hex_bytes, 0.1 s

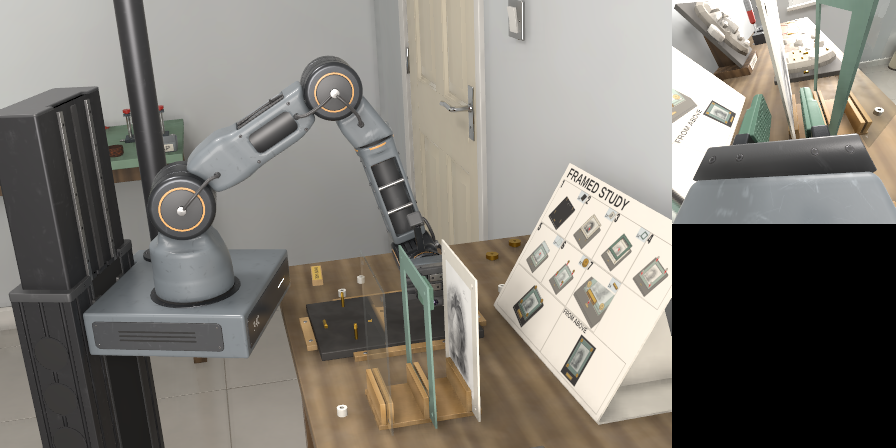R 129 575 1269, 16 0 -99, -99 0 -16, 38. Base. Camera 711, -3 33 94, 100 8 0

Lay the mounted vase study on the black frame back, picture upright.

7FC7F7827800800800975800800800
